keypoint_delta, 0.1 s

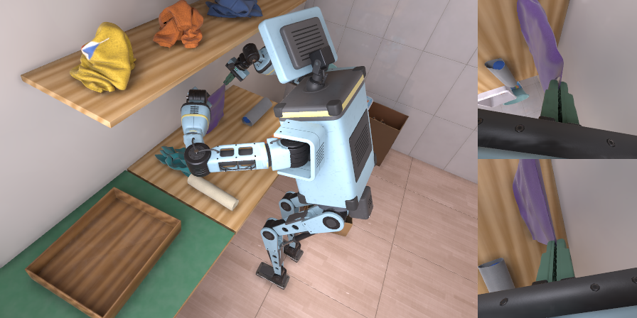R 28 892 1476, -49 86 12, -75 -49 44, 2. L -82 899 1300, 4 61 79, -72 -53 44, 2. Base. Camera 1149, 7 69 72, 99 -10 0

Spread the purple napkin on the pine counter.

R499500501502500502496495506 L497501501504503498497498502 B500500500
